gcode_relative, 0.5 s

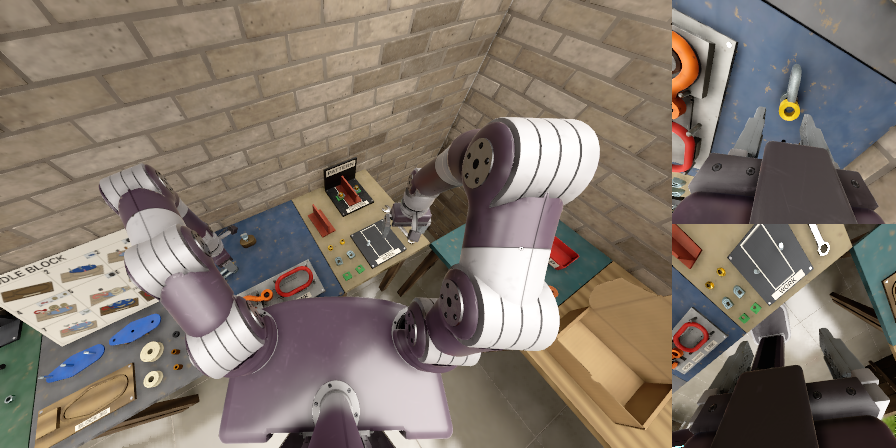R 357 -208 286, 0 0 -100, 0 -100 0, 94. L 350 406 79, -1 -1 -100, 72 69 -1, 50. Base. Camera 12 0 889, 53 -1 -85, -2 -100 0

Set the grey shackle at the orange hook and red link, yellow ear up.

T1 G91 G1 X-0.3 Y0.1 Z0.1
T2 G91 G1 X4.6 Y4.0 Z-3.3 A-0.2 B0.0 C0.2 S50.0
